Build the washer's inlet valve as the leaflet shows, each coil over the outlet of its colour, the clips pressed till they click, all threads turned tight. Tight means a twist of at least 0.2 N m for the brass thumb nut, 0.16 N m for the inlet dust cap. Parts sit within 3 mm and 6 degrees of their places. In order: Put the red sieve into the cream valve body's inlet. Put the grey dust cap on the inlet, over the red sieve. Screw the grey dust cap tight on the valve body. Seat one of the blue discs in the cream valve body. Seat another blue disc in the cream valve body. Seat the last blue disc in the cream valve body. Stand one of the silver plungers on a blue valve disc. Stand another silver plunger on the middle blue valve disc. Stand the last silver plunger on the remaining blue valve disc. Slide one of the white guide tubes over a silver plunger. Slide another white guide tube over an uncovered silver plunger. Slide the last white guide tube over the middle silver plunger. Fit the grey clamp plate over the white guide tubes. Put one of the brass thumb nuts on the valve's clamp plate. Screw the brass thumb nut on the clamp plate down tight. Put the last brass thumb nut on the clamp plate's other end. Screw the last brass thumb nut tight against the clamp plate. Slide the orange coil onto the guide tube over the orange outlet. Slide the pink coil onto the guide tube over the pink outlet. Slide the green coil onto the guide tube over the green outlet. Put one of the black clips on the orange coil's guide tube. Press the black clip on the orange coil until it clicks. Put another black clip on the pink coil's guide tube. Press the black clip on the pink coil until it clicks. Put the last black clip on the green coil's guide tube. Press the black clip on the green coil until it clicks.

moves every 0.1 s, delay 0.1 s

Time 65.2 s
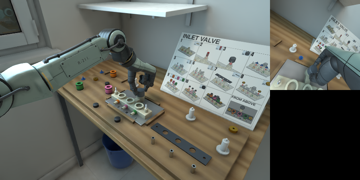C531 R505589401500600501592500540016t519531649i520580650m508554575r486552567e422540320

R500499500499529500500
R500499500499531499500
R500500500500533500500
R500499500500528500500
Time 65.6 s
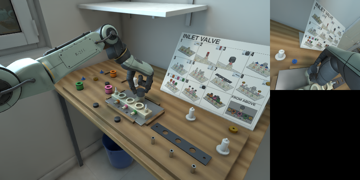C531 R505589401500600501600500500016t518532649i520580650m508554575r486552567e424538328

R500499500499514500500t505511498i501490498
hold
hold
hold
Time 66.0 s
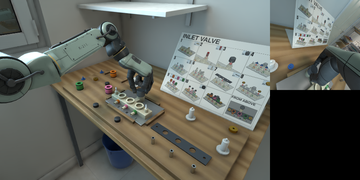C531 R505589401500600501598500481016t518531648i520580650m508554575r486552567e426537331

Rt505509498i501492498
R500500500500498500500t501503499i500497499
R500500500500486500500t500499500i500501500
R500499500500473500500
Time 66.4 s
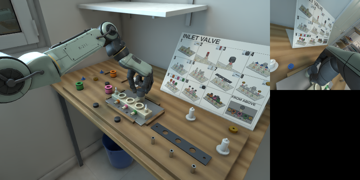C531 R505589401500600500599500486017t517531648i520580650m508554575r486552567e425538329

R500499499500468500500i500501500
R500500500501469500500t500499500
R500501501501471500500t500498500i500502500
R500500500501471499500t500496500i499505500m500499503r500499503
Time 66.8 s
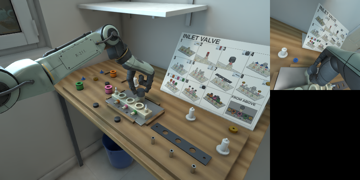C531 R505589401499600500595501532019t518529649i520582650m508554575r486552567e422540321

R500500500501472500500t501496500m500499507r500499506
R500500500501473500500t501498500m500500507r500499506
R500500500500473500500m500500507r500499506
R500500500500473500500t501500500m499500507r500498505
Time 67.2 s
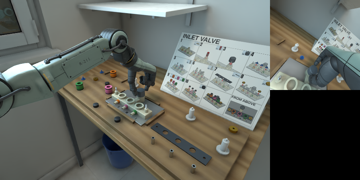C531 R505589401500600499568500573025t519526649i519587650m508553583r486550574e424540319

R500500501501472501500m500500503r500498505
R500500501501471501500m500500503
R500500500500470501500m500500503
R500500500500469501500t500504500i500496500r500500501
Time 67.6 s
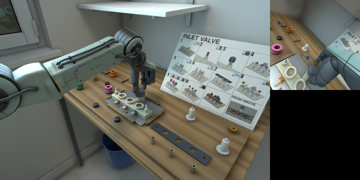C531 R505589401500600500536500593025t519526649i519587650m508553588r486548579e431538321

R500500500500467501500t500505500i501493500
R500500500500471501500i501495500
R500499500500485501500t500504500i501495500
Rt500499500i500495500
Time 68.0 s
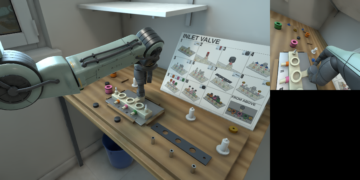C531 R505589401500600500492500600018t520530649i520582650m508553590r486548580e440534325

R499500500t500505499i500494499m500500499r500500499
R499500500500506500500t501514496i502487496m500499496r500500497
R500501499500518500500t502523494i503479493r500500496
R500501499500528500500m500500496r500500496
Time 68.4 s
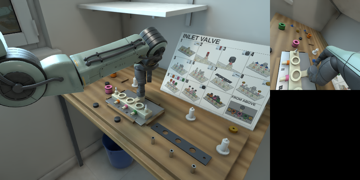C531 R505589401499600500504500600015t518531648i521579650m508552586r486548577e437536323

R499500500500532500500t504522494i503479494m500500496r500500497
R500500499500532499500t507522494m500500496r500500497
R501501499500530499500t509522494m500500496r500501497
R501501499500529499500
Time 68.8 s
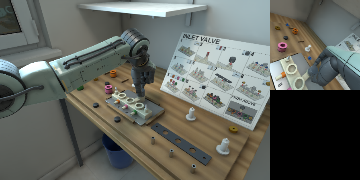C531 R505589402499600500549500587014t513532648i521578650m508552582r486549573e427539319

R501501499500529499500t511522494i502481494m500500496r500501497
R500501499499529500500
R500501499499522500500t514522494m500501497r500501497
R500501499500511499500
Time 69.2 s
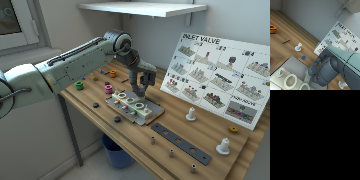C531 R505589402500600500579500562013t510533647i522578649m508553577r486550570e423540319

Rt518522495m500501498r500501498
R498500500
R497500502
Rt507510498i501490498
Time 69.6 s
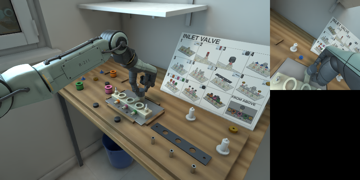C531 R506589401501600501581499559012t514534647i521578649m508554576r486551568e422540319

R497499502499500501500t499500500i500499500m500500501r500500501
R497498501500493501500t500499500i500500499
R498499501500482500500t501499500i500500499
R499499501500474500500t502499500
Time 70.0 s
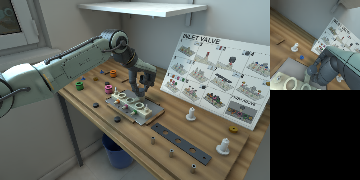C531 R505589401500600500575500566015t513533648i520581650m508554576r486551568e423540319

R499499501500471501500t501499500i500499500
R500500500500471501500t506505500i500496500m500499512r500497511
R501500500500471500500t506515497i501487497m500499509r500498508
R500499500501476500500t505522494i503479494m500500503r500500502
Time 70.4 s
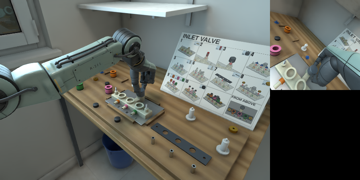C531 R505589401500600500540500592015t517532648i520582650m508552583r487549575e430538320

R499500500501487501500t502522494m500500496r500500497
Rt499519495i503481495r500500497
R498499501t498521494i503479494m500500496r500501497
R498499501499505500500m500500496r500501497
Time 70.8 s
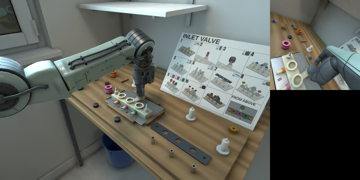C531 R505589401500600500524500597013t520534648i520581650m508552581r486549573e433538321

R499500501499517500500t498521494i504478493r500501497
R499500501500526500500t498520494m500501497r500501497
R499500500500529500500
R500501500500529500500
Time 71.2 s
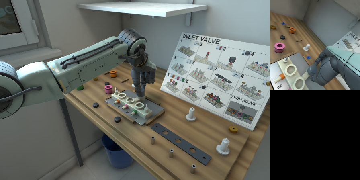C531 R505589401499600500550500587013t514534648i521580649m508553577r486551569e426539319

R500501499500528499500t506520495r500501499
R500501499500526499500t510521495i502480494
R501501499500516499500
Rt515521495i501482494
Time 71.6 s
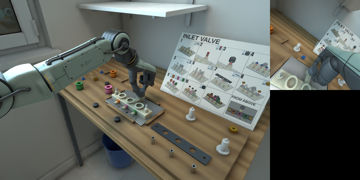C531 R505589402499600501579500561012t506535647i523578649m508554576r486552568e423540319

hold
Rt517521495i500483495
Rt513516497i500487496
R500499498t505505499i500496499
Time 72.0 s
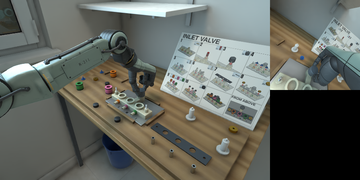C531 R505589402500600501580500560012t507534647i523578649m508554576r486552568e423540319

R500498498t500499500i501500500
Ri500500499
Rt500499500i499500500
R500498499t500499500i499500500
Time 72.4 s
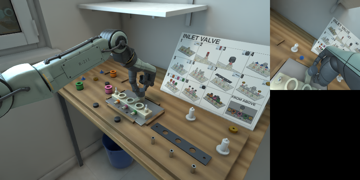C531 R505589401500600500580500560015t506533647i523581649m508554576r486552568e423540319

R500497500t500497500i500501500
R500496500t504493501i499506500m500499504r500499503
R499494501500501500500t508493501i497508500m500499508r500499506
R499490506500507500500t509495501i497506500m500498509r500499506
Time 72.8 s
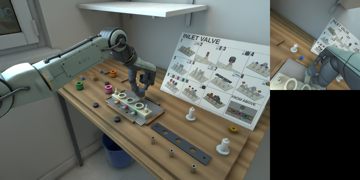C531 R505587401500600500582500558025t512526648i521588650m508552582r486551572e423540319

R500488513500514500500t507498501i498501500m499500507r500499506
R501493520500516500500t505499501m499500505r500498505
R502500524499516500500m500501503r500498505
R502504524499517500500t502500500
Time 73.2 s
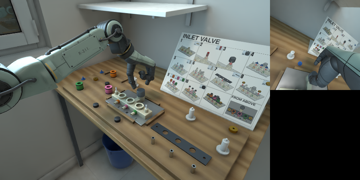C531 R505584409500600500592500539026t518524649i520588650m508552588r486549578e425538327

R501506524500517500500t501502500m500501502
R501509523500516500500t501506500i500496500m500500501
R501511521500516500500t500509500i500493500
R500512516500516500500t500511500i500490500
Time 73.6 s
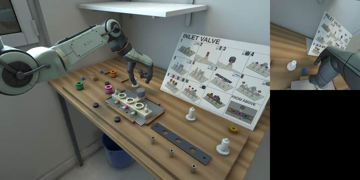C531 R505588419499600500599501514019t519530649i520585650m508552589r486548580e429534338

R500512510500515499500t500504500i501490501
R500509505500510499500t500503500i500496500
R500504502t500502500i500497500
R500501500t501505499i501495499m500500499r500500499
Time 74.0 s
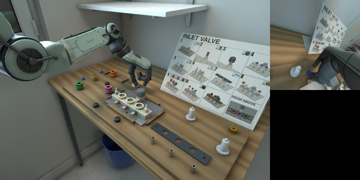C531 R505592422500600500600500498009t519536649i521576650m508552589r486548580e431531344

R500500499t500501500i500499500m499500500r500501500
Rt500504499i500496499m499500500r500501500
Rt500499500i500501500m500500501r500500501
hold
hold
